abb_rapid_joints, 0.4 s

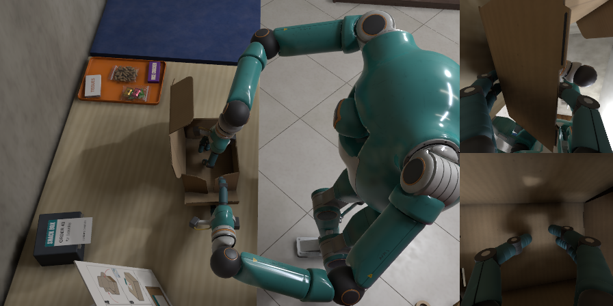R joints 79 35 -64 96 -131 89 -16, 537 -53 30, 36 -5 -93, -1 -100 5, 32, tips 0 -16 140, 12 27 146, -12 40 148. L joints 41 34 -3 85 -72 82 -76, 500 122 126, 1 -97 -22, -10 -22 97, 76, tips 0 28 146, 12 -66 148, -12 -63 148. Torso joints 451. Base. Camera 553 753 1171, -7 -58 -81, -100 6 4
T_ROB_R: MoveAbsJ [79.0,35.0,-64.5,96.3,-130.9,89.1,-15.7], vmax, fine, tool0;
T_ROB_R: g_MoveTo 32.2;
T_ROB_R: Set_thumb [0.0,-15.7,139.7];
T_ROB_R: Set_index [11.5,26.9,146.4];
T_ROB_R: Set_middle [-11.5,40.3,147.5];
T_ROB_L: MoveAbsJ [40.7,33.8,-3.1,85.1,-71.5,82.3,-76.3], vmax, fine, tool0;
T_ROB_L: g_MoveTo 75.5;
T_ROB_L: Set_thumb [0.0,28.1,145.9];
T_ROB_L: Set_index [11.5,-65.8,147.6];
T_ROB_L: Set_middle [-11.5,-63.3,147.5];
Set_torso [451.3];
Set_base [0.0,0.0,0.0];

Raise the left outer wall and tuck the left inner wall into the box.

T_ROB_R: MoveAbsJ [77.9,34.4,-65.9,95.0,-131.5,88.3,-16.0], vmax, fine, tool0;
T_ROB_R: g_MoveTo 23.3;
T_ROB_R: Set_thumb [0.0,-17.7,142.7];
T_ROB_R: Set_index [11.5,17.9,144.4];
T_ROB_R: Set_middle [-11.5,27.3,145.5];
T_ROB_L: MoveAbsJ [42.7,37.5,-2.7,76.7,-68.4,87.7,-77.8], vmax, fine, tool0;
T_ROB_L: g_MoveTo 30.9;
T_ROB_L: Set_thumb [0.0,17.8,141.9];
T_ROB_L: Set_index [11.5,-25.9,146.4];
T_ROB_L: Set_middle [-11.5,-23.9,145.0];
Set_torso [450.3];
Set_base [0.0,-0.1,0.0];
